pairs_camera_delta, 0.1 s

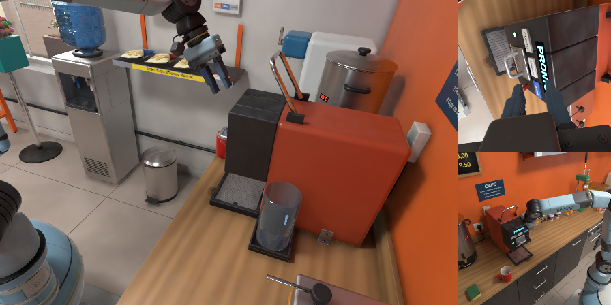R -22 -181 740, 44 82 37, 84 -23 -49, 30. Camera 1542, 7 -82 -57

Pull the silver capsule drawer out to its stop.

position x=-23 y=+43 z=+38 rotation rx=-0.7 ry=+1.2 rz=-1.8
